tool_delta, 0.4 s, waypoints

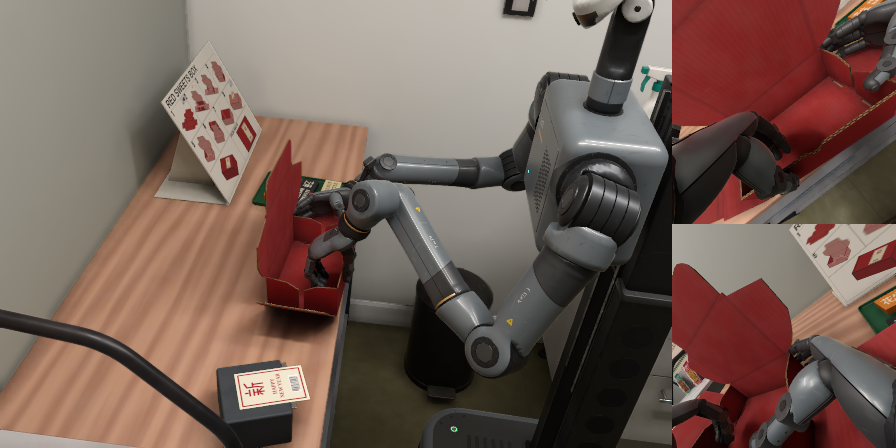R 5 869 1262, -20 19 -96, -97 9 22, 96, tips 23 -18 119, 30 112 120, 6 111 122, -19 114 117. L 50 880 1096, 19 98 -3, 97 -20 -17, 30, tips 17 -22 124, 25 -69 124, 6 -69 124, -15 -69 121. Base. Camera 931, 3 56 82, 100 -6 0

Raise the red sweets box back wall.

R495499502501500499499t494500499i500497502m500499500r500500500 L499516444501500500495t501495499i500500500m500501500r500500500 B500500500
